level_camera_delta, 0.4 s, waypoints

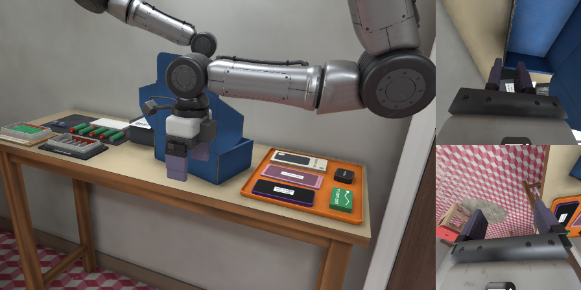R -42 276 584, 0 100 0, 37 0 93, 89. L -34 257 968, 0 100 0, -62 0 -78, 26. Base. Camera 1228, 2 37 93, 100 -5 0

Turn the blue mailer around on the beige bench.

R596515521 L504532499 B500500500
